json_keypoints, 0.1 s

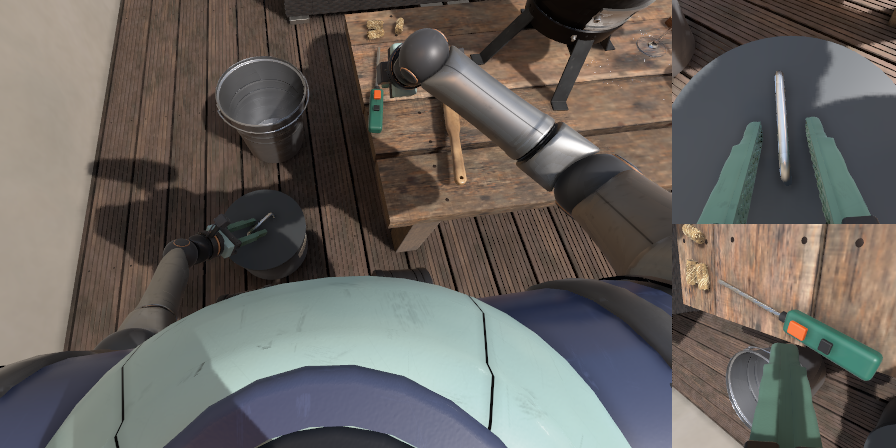R 591 -185 502, 61 -1 -79, -79 1 -61, 0. L 424 166 201, 45 -57 -68, -78 -62 0, 36. Camera 95 -8 1005, 36 -5 -93, -14 -99 0
{"right": {"points": [517.7, -183.0, 596.5, 599.2, -184.7, 507.8, 583.4, -184.5, 495.5]}, "left": {"points": [369.6, 234.7, 283.6, 402.1, 148.8, 201.5, 445.6, 183.3, 201.4]}}

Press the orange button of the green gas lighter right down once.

{"right": {"points": [517.7, -183.1, 596.5, 599.4, -184.8, 508.0, 583.2, -184.6, 495.4]}, "left": {"points": [359.4, 248.3, 301.6, 376.2, 150.0, 219.6, 451.0, 209.3, 219.3]}}
